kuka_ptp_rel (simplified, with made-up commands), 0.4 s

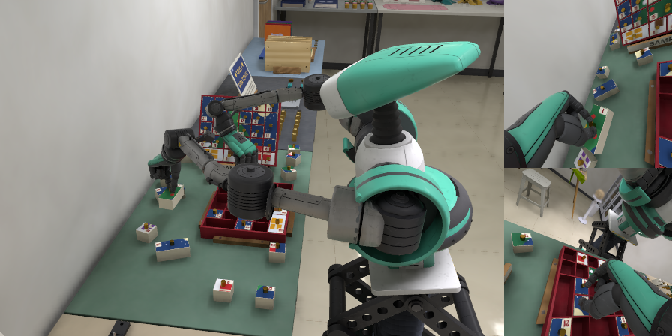R joints 109 61 -104 86 121 -108 -131, 437 -336 99, 1 -1 -100, -92 39 -1, 10, tips 15 29 124, 15 65 126, 6 43 74, -10 40 66, -22 39 60. L joints 101 -8 -92 45 86 -53 9, 634 -174 119, 1 1 -100, -70 72 0, 1, tips 15 -34 125, 16 -57 126, 7 -44 68, -10 -41 60, -22 -40 54. Torso joints 199. Base. Camera 214 1015 826, 13 -88 -46, -99 -15 0

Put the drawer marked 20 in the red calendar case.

R: PTP_REL {A1 -0.32, A2 1.20, A3 -0.94, A4 -12.36, A5 7.55, A6 9.33, A7 16.95}
R: GRIP(10.1)
L: PTP_REL {A1 -3.12, A2 6.05, A3 5.36, A4 13.66, A5 7.79, A6 -2.49, A7 -26.06}
L: GRIP(0.6)
